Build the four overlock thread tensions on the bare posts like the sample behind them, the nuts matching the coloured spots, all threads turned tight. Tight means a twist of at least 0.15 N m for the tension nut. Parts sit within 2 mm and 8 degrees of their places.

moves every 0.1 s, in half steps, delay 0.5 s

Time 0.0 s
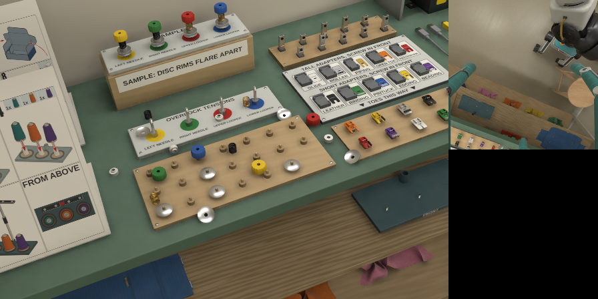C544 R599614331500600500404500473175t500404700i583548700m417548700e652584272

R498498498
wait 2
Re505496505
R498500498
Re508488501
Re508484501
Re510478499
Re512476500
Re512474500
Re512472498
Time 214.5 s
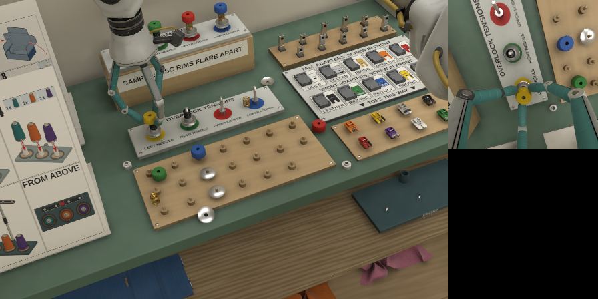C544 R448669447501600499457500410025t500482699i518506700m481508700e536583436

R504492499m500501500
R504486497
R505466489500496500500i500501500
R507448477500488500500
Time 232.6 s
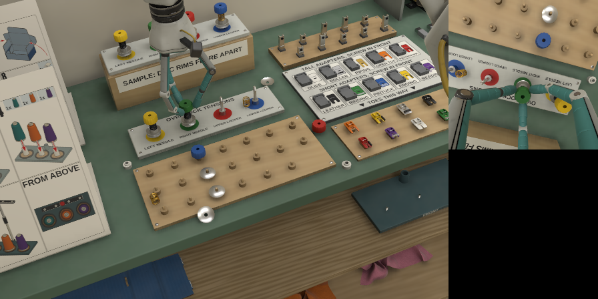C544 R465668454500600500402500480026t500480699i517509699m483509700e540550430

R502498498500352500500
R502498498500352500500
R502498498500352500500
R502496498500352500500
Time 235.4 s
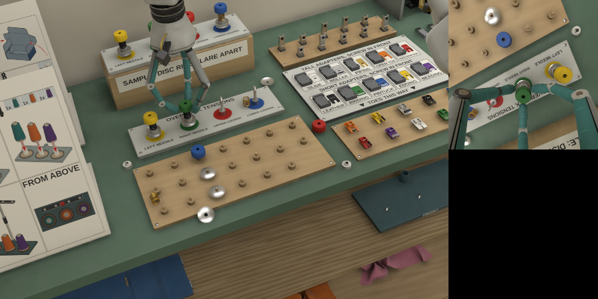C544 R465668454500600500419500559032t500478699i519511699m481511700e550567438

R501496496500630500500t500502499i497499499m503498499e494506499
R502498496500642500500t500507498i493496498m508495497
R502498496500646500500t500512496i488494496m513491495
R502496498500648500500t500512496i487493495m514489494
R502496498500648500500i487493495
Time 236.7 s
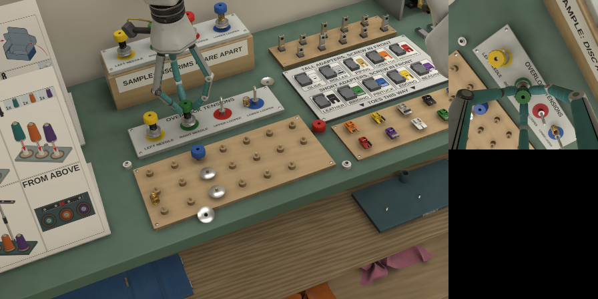C544 R465668454500600500574500567022t500483699i515508699m486510699e548564437

R502496498500648500500t500510497m513488494e490502499
R502496498500648502500
R502496498500648502500
R502496498500648500500
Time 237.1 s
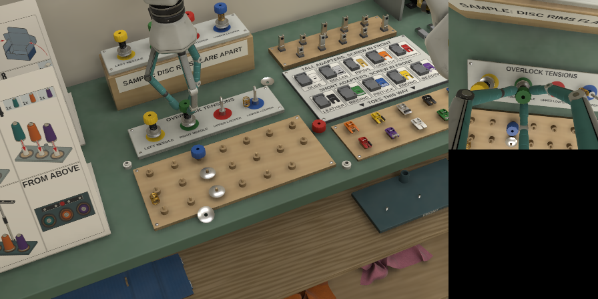C544 R465669454501600500599499486022t500483699i515509699m486510699e548562436

R500496498500648500500
R502496498500648500500
R502496498500648500500
R502496498500648500500
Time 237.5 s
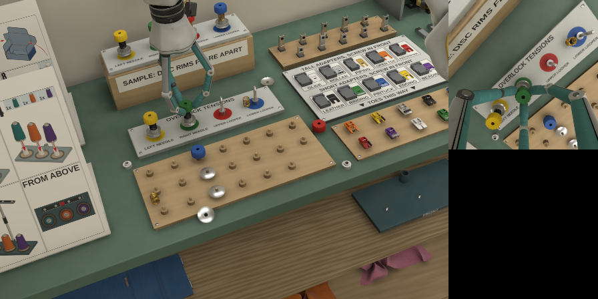C544 R465669454500600500553499415022t500483699i515509699m486509699e547560435

R502496498500648500500
R502496498500648500500e479486489
R502496498500640500500i487495495m512488494
R502496498500600500500
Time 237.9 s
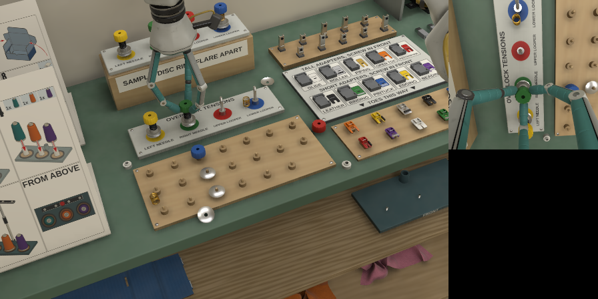C544 R465669454500600500469500405022t500482699i515508699m486509699e545556434

R502496498500554500500
hold
hold
hold
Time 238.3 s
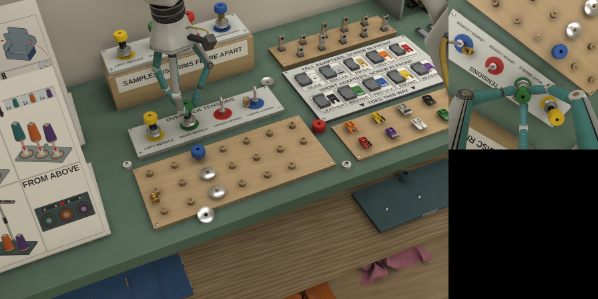C544 R465669454500600500407500463022t500482699i515508699m486509699e542551431

hold
R504496499502496500500t500505498i494497498m507494497
R504496499502484500500t500501500i500500501m501500500
R504496499500444500500t500499500i501500500m499500500
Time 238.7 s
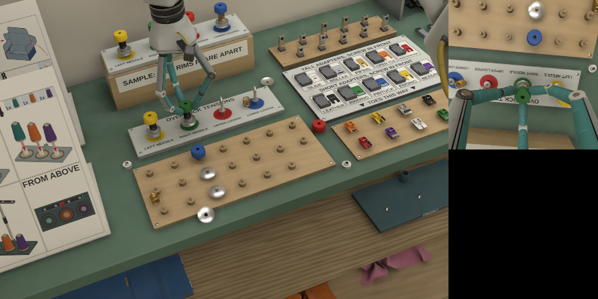C544 R465669454500600500400500507021t500482699i514509698m485508699e540549430

R504496499500400500500t500498500i501501500m499501500
R504496499500370500500t500498500i502500499m498501500
R502496498500358500500t500498500
R502496498500354500500t500499500
R502498498500352500500m499501500
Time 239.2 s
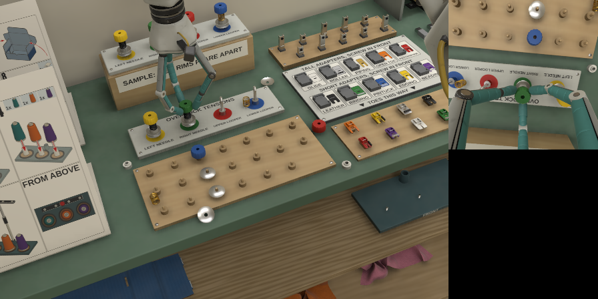C544 R465669454500600500400500504023t500481699i515509699m485508699e540549430

R502498498500352500500i501501500m499501500e514542516
R502498496500352500500i501501501m499501500
R502496498500352500500
R502496498500352500500i501500501
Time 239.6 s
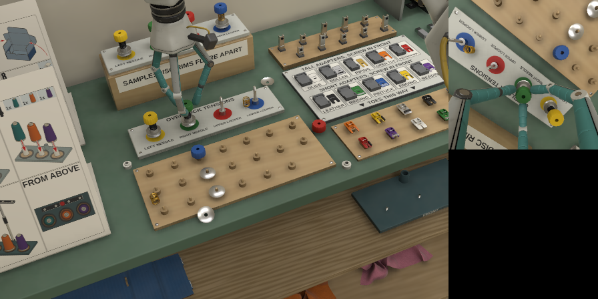C544 R465668454500600500419500442028t500479699i517510699m482510700e543552432

R502496498500352500500t500499500i501500500
R502496498500352500500m499501500
R502496498500352500500
R502498498500352502500
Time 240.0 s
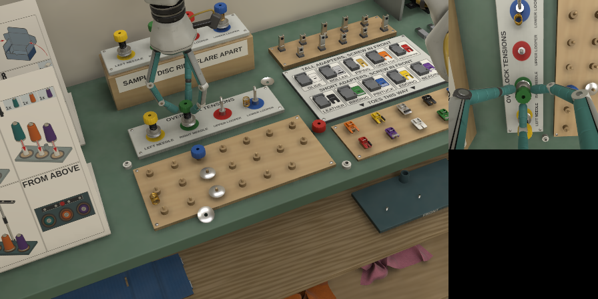C544 R465669454500600500492500400030t500478699i518511699m481510700e546557434

R504498497500352502500
R504496497500352500500
R502496498500352500500
R502496498500352500500
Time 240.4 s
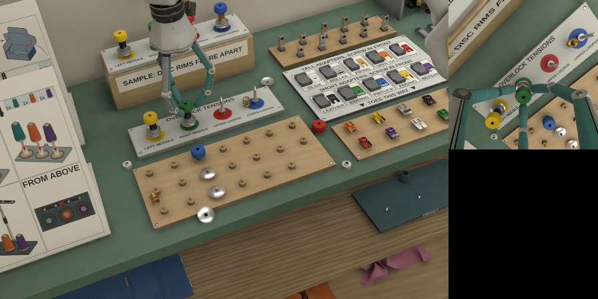C544 R465668454501600500571499430032t500478699i519511699m481511700e547561436

R502498498500352500500
R504496499500352500500
R502496496500352500500e501522504
R502496498500352502500
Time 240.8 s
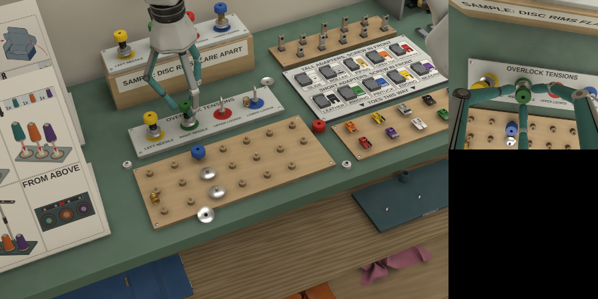C544 R465668454500600500600500510032t500477699i519511699m480512700e548563436

R502498498500352502500
R502498498500352500500
R502496498500352500500
R502496498500360500500
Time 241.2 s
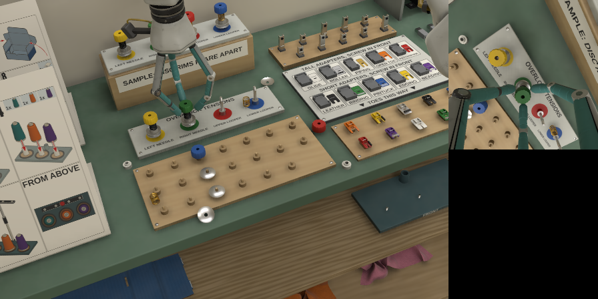C544 R465668454501600500556500583032t500477699i519511699m480512700e549565437

R502496498500400500500
hold
hold
hold
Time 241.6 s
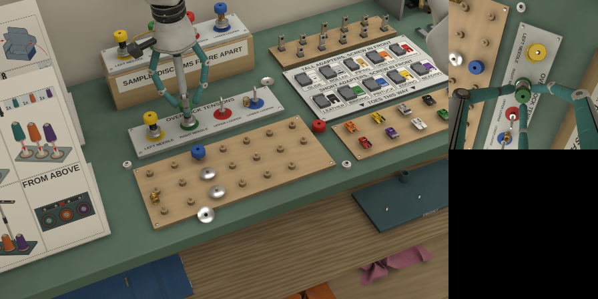C544 R465668454500600500473500596032t500477699i519511699m480512700e550566437

hold
hold
R504498499500504500500t500504501i496498501m505497500
R504498499500514500500
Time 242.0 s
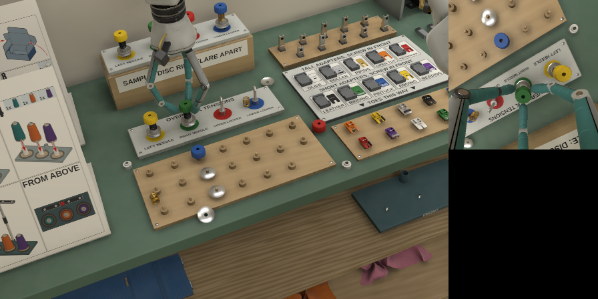C544 R465668454500600500421500561032t500477699i519511699m480512700e550567438

R504496499500554500500t500505500i496498500m505497500
R502496498500598500500t500506500m505497500e492510501
R502496498500630500500t500503499i495498498m503497499
R502498498500644500500t500507497i489495496m508494496
R502498498502648500500t500509496i487493495m511492495
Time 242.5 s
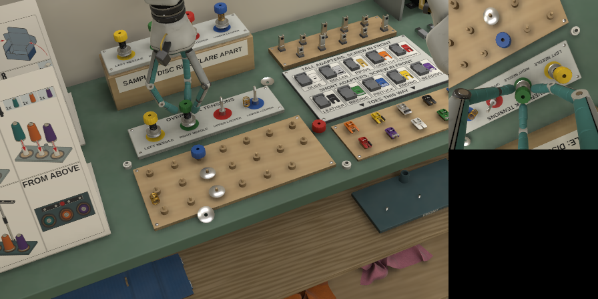C544 R465668454500600500420500560030t500478699i519511700m481511700e550567438

R502496498502648500500i488494496m511493496
R502496498502648500500i487494496
R502496498500648500500t500510497m512493496
R502496498500648502500
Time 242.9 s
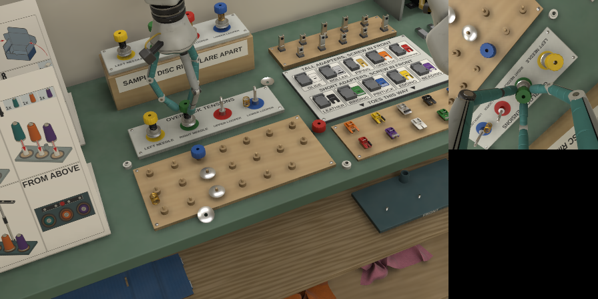C544 R465668454500600500455500589024t500482700i517509700m485510700e550567438

R502496498500648502500e494502499
R502496498500648500500
R502496498500648500500
R502496498500648500500
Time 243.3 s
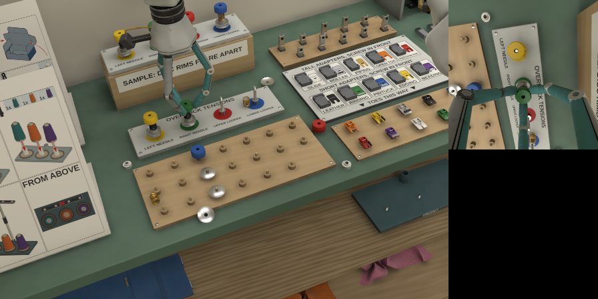C544 R465669454501600500539500592022t500482699i516508699m485509699e549565437

R502496498502648500500
R504496499500648500500i486493496m513491495
R502496498500648500500
R502496498500648500500e490496497
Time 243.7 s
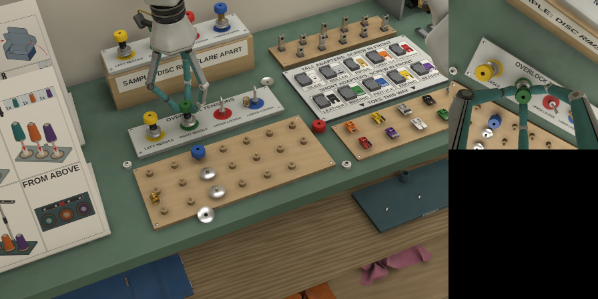C544 R465669454500600500596500529022t500483699i515509699m485509699e548564437

R502496498500648500500
R502496498500648500500
R502496498500648500500t500510497i486492495m514491494
R502496498500648500500
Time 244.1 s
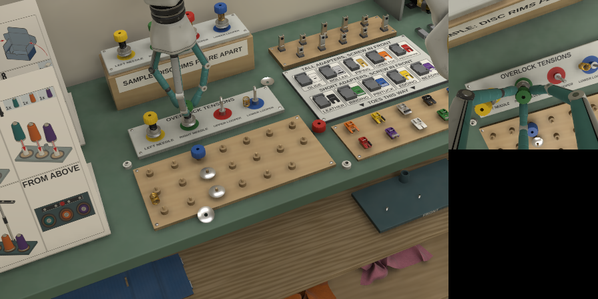C544 R465669454500600500584500445022t500483699i515509699m485509700e547561436

R502496498500648500500e485492494
R504496499500648500500t500511497i485493495
R504496499500648500500i484492494m515491494
R502496498500648500500
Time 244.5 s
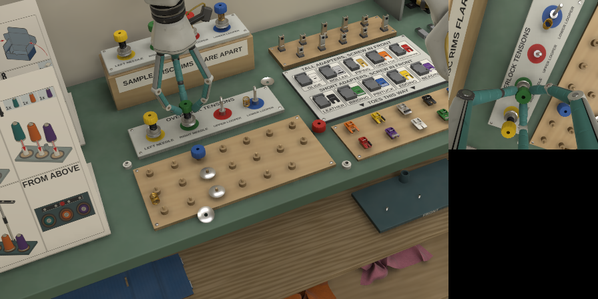C544 R465669454500600499512499401022t500483699i515509700m485509699e546558435

R502496498500640500500t500511497
R502496498502600500500
R502496498502554500500
hold
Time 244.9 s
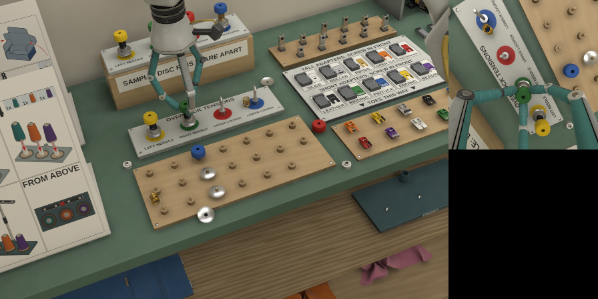C544 R465669454500600500432500427022t500483699i515509700m485509699e544554433

hold
hold
hold
R502496498500496500500t500506498i492496497m507495497
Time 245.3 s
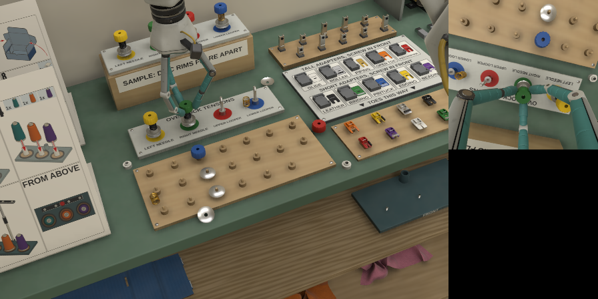C544 R465669454500600500400500498022t500483699i515508700m486509699e540550430

R502496498500484500500t500501500i500500501m501500500
R502496498500444500500t500499500i501500500m499501500e510532515
R502496498500400500500t500498500i501501500m499501500
R504498499500370500500t500498500i502501500m498501500
R504496499500358500500t500498500i502501500m498501500
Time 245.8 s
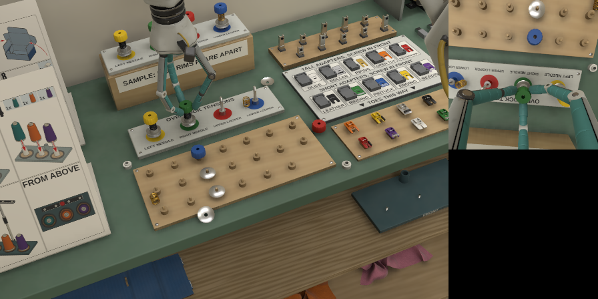C544 R465669454500600500400500506022t500483699i515508700m486509699e540549430

R504496499500354500500i502501500m498501500
R502496498500352500500t500499500m498501500
R502498496500352500500t500499500i501501499
R502498496500352500500
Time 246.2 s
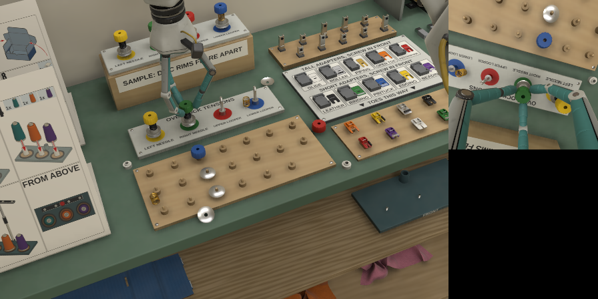C544 R465669454500600500402500479026t500480699i517509700m484509699e542551431

R502496498500352500500
R502496498500352500500
R502496498500352500500
R502496498500352500500
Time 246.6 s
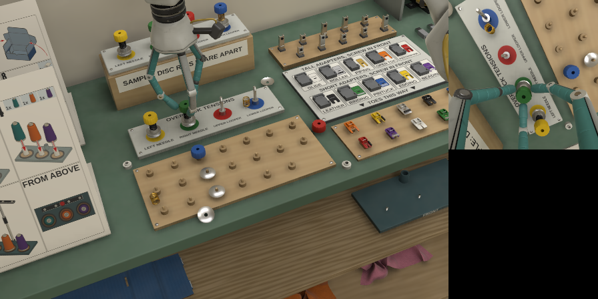C544 R465669454500600500451500413031t500478700i519511700m482511699e545556434

R504498497500352500500
R502498498500352500500
R502498498500352502500
R502496498500352502500e505526507
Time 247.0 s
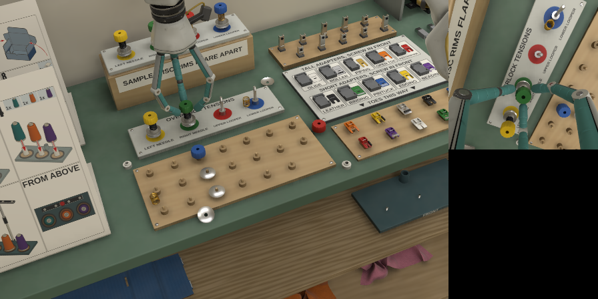C544 R465669454500600499536499407032t500478700i520511699m481511700e546559435

R502496498500352502500
R502496496502352500500
R502496498502352500500
R502496496500352500500
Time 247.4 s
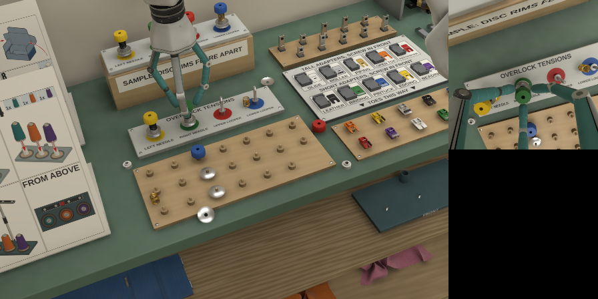C544 R465669454501600500595499467032t500478700i520511699m481511700e547562436

R504496499500352500500
R504498499500352500500
R502498498500352500500
R502496498500352500500
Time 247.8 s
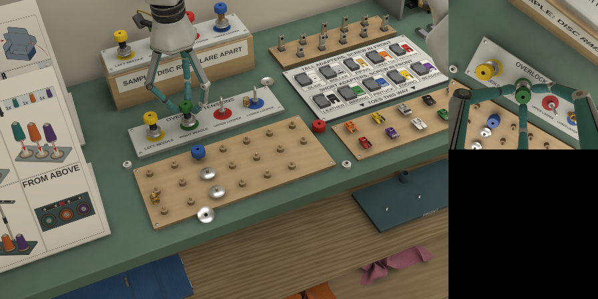C544 R465669454500600500586500552032t500478700i520511699m481511700e549564437

R502496498500352500500
R502496498500360500500
R502498498500400500500
R502496498500446500500
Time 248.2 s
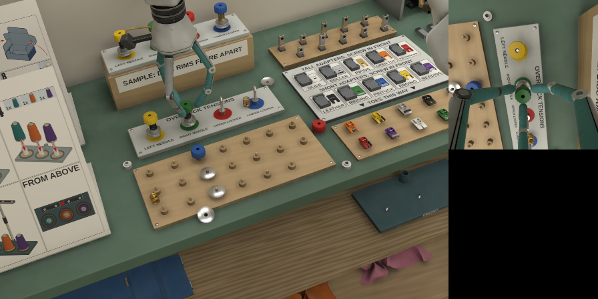C544 R465669454500600500515500599032t500478700i520511699m481511700e549566437

R502496498
hold
hold
hold
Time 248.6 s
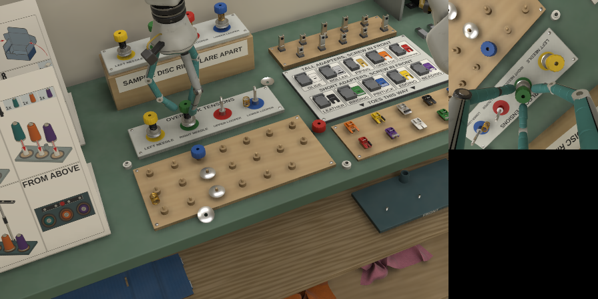C544 R465669454500600500435500576032t500478700i520511699m481511700e550567438

R502498498500504500500t500505500i496498500m504498500
R502498498500516500500
R502496498500556500500t500505500i496498500m504498500e496514501
R502496498500602500500t500500499i500500501m504497500
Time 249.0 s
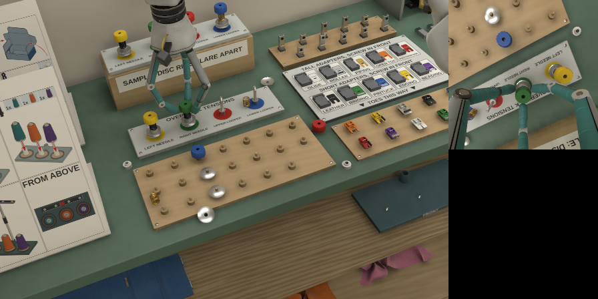C544 R465669454500600500419500558032t500478700i520511699m481511700e550567438

R502496498500634500500t500505498i495497498m505496498
R502498498500648500500t500514496i484491494m515491494
R502498496500652500500t500521493i475486489m523485489
R502496498502652500500
R502496498502652500500t500521492i476486489m524484488
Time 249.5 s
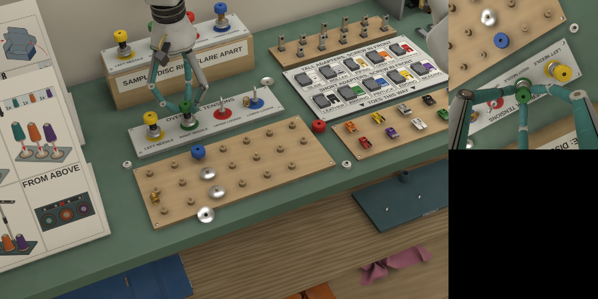C544 R465669454500600500426500567025t500481700i517510700m484510700e550567438

R502496498502652500500t500521492i475485489m525484488
R502496498500652502500
R502496500500652502500m525483488e494502499
R502496500500652500500
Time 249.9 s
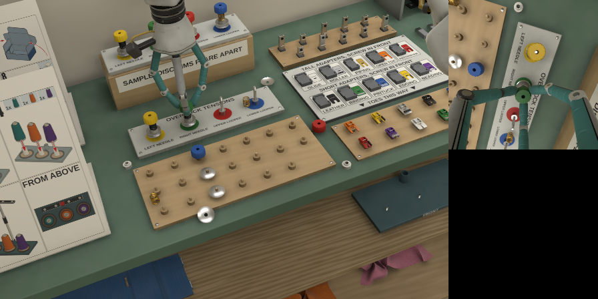C544 R465669454500600500498500600021t500483699i515509699m486509699e549567437

R502496500500652500500
R502496500500652500500
R502496498502652500500
R504496499502652500500
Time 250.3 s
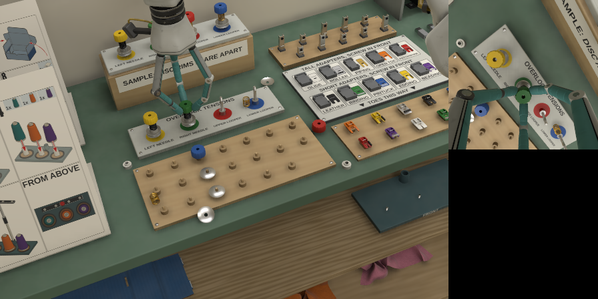C544 R465669454500600500577500564020t500483698i515509699m486509699e549564437

R504496499500652500500
R504496499500652500500e490502499
R504496499500652500500
R504496499500652500500
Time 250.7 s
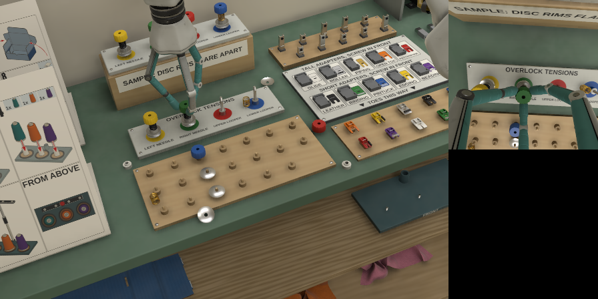C544 R465669454500600499598500480020t500484698i515509699m486509699e548563436

R504496499500652500500
R502496498500652500500
R502496498500652500500
R502496498500652500500
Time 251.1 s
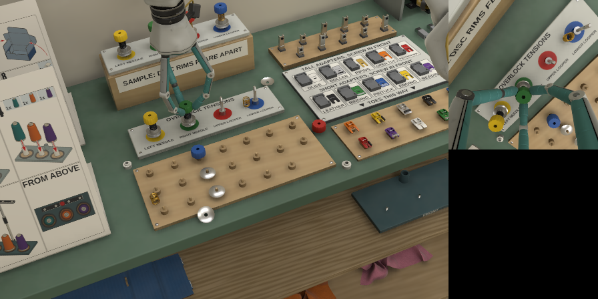C544 R465669454500600500545500411020t500484698i515509699m486509699e547560435

R502496496500648500500t500520493i475484489m525481488
R502496496500620500500
R502496496500588500500
R502496496500564500500i474486489m524481488
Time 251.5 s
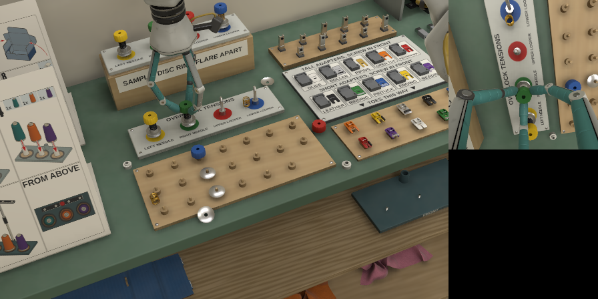C544 R465669454500600500459500409020t500484698i515509699m486509699e545557434

R502496496500552502500
R502496496500536502500
Ri473488489m523480488
R502496496500506500500
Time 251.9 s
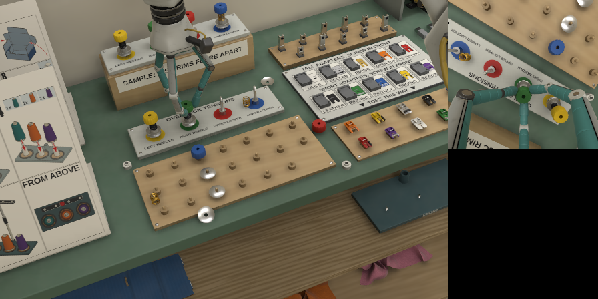C544 R465669454500600500404500471020t500483698i516508699m487509699e542552432

hold
Rm522479488
hold
R502496496500498500500t500511497i486494496m512489495
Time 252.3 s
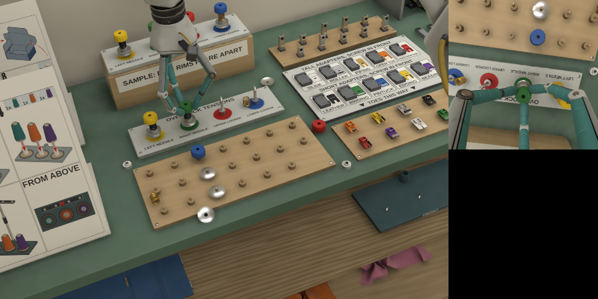C544 R465669454500600500400500504021t500483698i516507699m487509699e541550431

R502496496500494500500t500501500i500499500m501500500
R502496496500470500500t500499500i501500500m499501500
R502496496500428500500t500499500i501501500m499501500
R502496496500392500500t500498500i502501500m499500500
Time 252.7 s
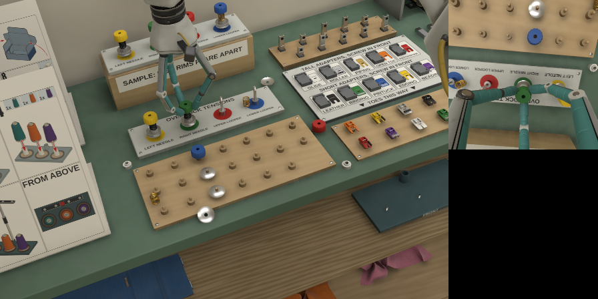C544 R465669454500600500400500507021t500483698i516508699m487509699e541550431

R502496498500372500500m499501500
R502496498500366500500t500499499m500501499e516544518
R504498499500364500500
R504498499500362500500t500499500i500501500m497501500
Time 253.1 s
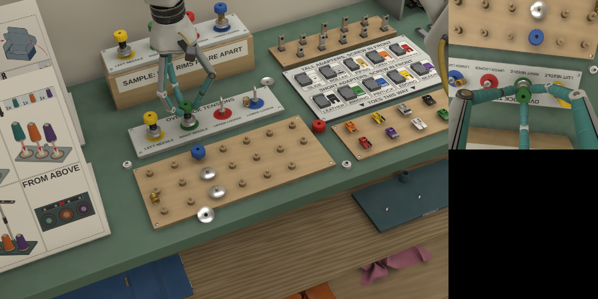C544 R465669454500600500400500501024t500481699i517508699m486510699e541550431

R502498498500362500500
R502496498500362500500t500499501m497500501
R502496498500364500500i501501500
R504496499500388500500
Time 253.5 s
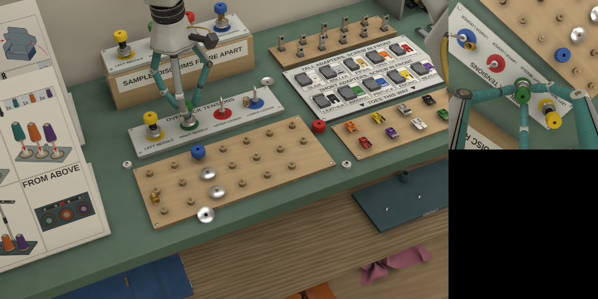C544 R465669454500600500422500438028t500479699i519509699m484511699e543554433

R502496498500430502500t500499500
hold
hold
hold
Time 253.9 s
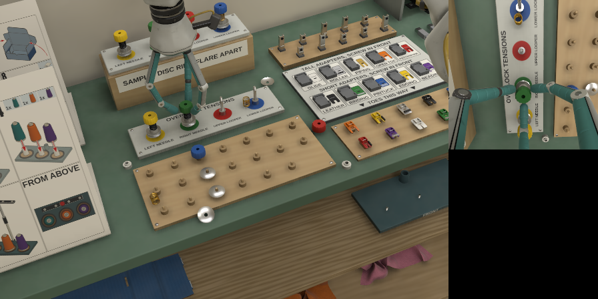C544 R465669454500600499491500400031t500478699i519510699m481512699e546558435

hold
R502496498502504500500t500502500i497499500m503498500
R502496498502508500500t500504500i495498500m505497500
R502496498500512500500t500504500m505497500
